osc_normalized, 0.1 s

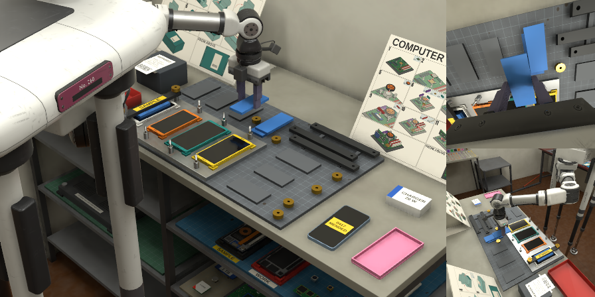R 792 -70 945, 1 -1 -100, -25 -97 1, 45. Base. Camera -774 -891 1929, 73 42 -54, 49 -87 -2

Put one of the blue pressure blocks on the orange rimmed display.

[-0.073, 0.124, -0.001, 0.008, 0.000, -0.014, 0.27, 0.000, 0.000, 0.000]
